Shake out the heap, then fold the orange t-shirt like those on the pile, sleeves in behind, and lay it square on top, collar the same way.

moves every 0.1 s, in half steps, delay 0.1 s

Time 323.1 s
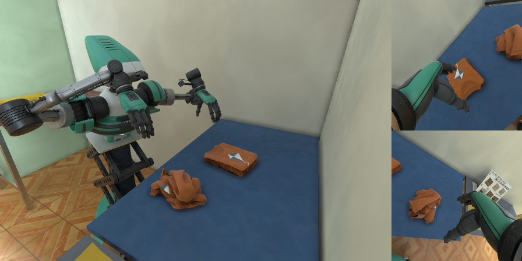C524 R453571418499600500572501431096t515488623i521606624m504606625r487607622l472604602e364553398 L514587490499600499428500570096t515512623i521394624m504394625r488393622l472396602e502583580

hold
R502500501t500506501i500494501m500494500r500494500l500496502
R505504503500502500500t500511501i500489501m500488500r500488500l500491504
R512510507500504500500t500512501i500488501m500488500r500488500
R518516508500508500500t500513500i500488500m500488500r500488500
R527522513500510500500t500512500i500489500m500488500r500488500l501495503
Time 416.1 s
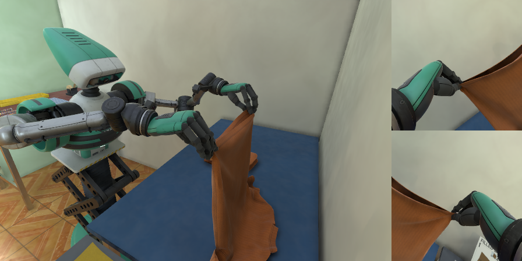C524 R509555349567572483570431482000t516542625i522555627m503545625r488547622l473549609e376549345 L547555418549573452448569551000t515457624i522450626m505450626r488453622l472451609e487582523

R439574533503490515500 L438574534511510513500
R444568531503490515500 L444568531512510511500
R454558525501490514500 L454558525512510511500
R461548522502492513500 L461548522511510508500e485496540
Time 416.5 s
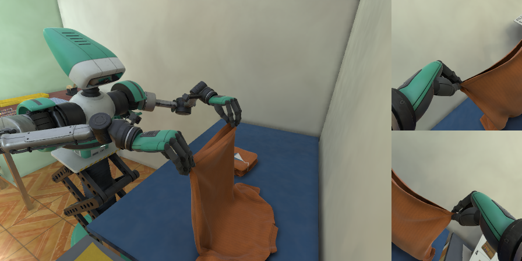C524 R495572357559580490579440487000t516542625i522555627m503545625r488547622l473549609e364553342 L533572426539580455447560560000t515457624i522450626m505450626r488453622l472451609e482586537

R471536516501494510500 L471534516508508507500
R480524512501496507500 L480524512504504505500
R490512506 L488512505503502504500
R496504503501498503500
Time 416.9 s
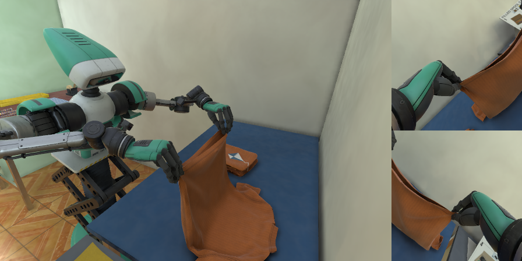C524 R490578360555583492583445489000t516542625i522555627m503545625r488547622l473549609e361555342 L528578429535583457448555565000t515457624i522450626m505450626r488453622l472451609e480586541

hold
hold
hold
hold
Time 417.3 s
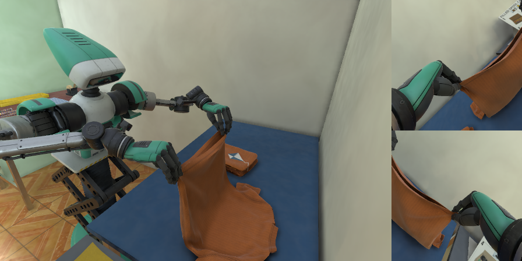C524 R489579360554584493583446490000t516542625i522555627m503545625r488547622l473549609e361555342 L527579429534584457447554565000t515457624i522450626m505450626r488453622l472451609e480586542

hold
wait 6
R497502501 L498502504
R495506502 L495506504502502501500
R488510505501498503500 L490510506504502502500
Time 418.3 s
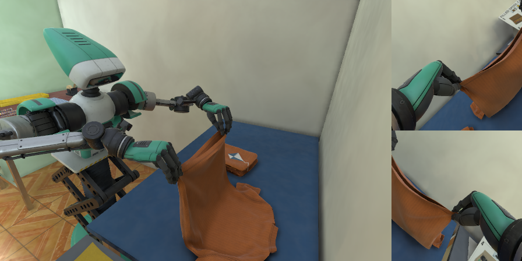C524 R489579360554584493583446490000t516542625i522555627m503545625r488547622l473549609e361555342 L527579429534584457447554565000t515457624i522450626m505450626r488453622l472451609e480586542

R484516509502496505500 L484516507505504503500
R480522512501494507500 L478522511507504504500
R474528513500494509500 L473528515506506506500
R468534517500492512500 L468536517508508507500
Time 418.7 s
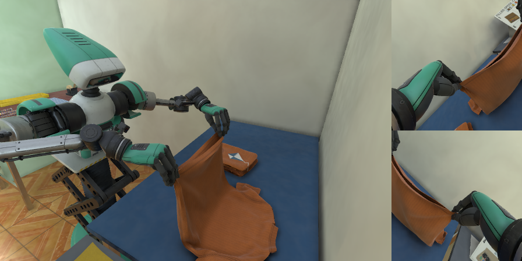C524 R486583362551586495585449492000t516543625i522555627m503545625r488547622l473549609e358556342 L524583431531586460448551569000t515456624i522450626m505450626r488453622l472451609e478586545

R464540519499492513500 L464540519510508508500
R460546523501492514500 L459546521514510508500
R457548524501490514500e477508501 L457548524513510509500
R455548523501490514500e477508501 L455550523513510509500
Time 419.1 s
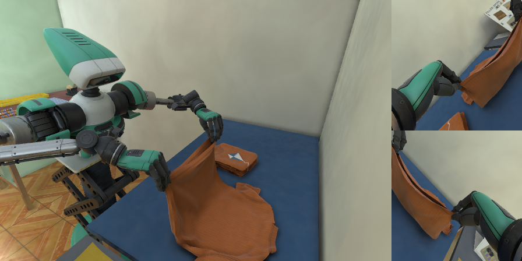C524 R479590366544590497589456496000t516543625i522555627m503545625r488547622l473549609e355558342 L518590434526589463450545574000t515456624i522450625m505450626r488453622l472451609e476585549

R457548524500490516500e479508500 L455546523511510508500
R456552526500490516500e482512499 L455550523513510509500
R457548524500490516500e479512500 L457548524513510509500
R457546524500488516500e481508501 L455546523516512509500
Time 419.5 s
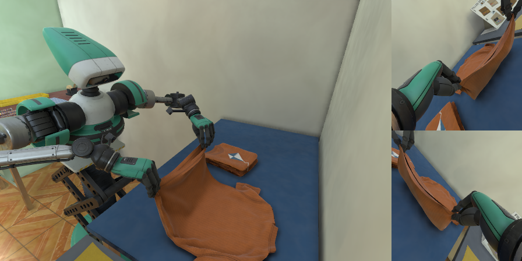C524 R469602372534594501594466503000t516543625i522555627m503545625r488547622l473549609e349560342 L507602440517594471453534581000t514456624i522450625m505450626r488453622l472451609e471583556

R454548525498488520500 L453546524516514509500
R456546526497486519500 L454548525518514508500
R455548528497486519500 L455550523518514508500
R456548526497486519500 L455548523518514510500
